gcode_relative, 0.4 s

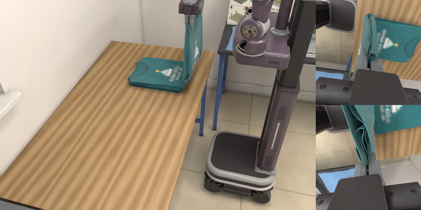R 355 -102 396, 0 2 -100, 100 1 0, 8. L 364 102 400, 0 1 -100, 100 1 0, 10. Base. Camera 61 1469 1090, 26 -72 -65, -95 -30 -4

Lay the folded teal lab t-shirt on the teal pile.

T1 G91 G1 X-0.3 Y-0.1 Z0.1 A0.0 B0.0 C0.0 S6.2
T2 G91 G1 X-0.4 Y0.2 Z0.1 A0.0 B0.0 C0.0 S7.2
M100 (base) 11.6 -17.1 0.0
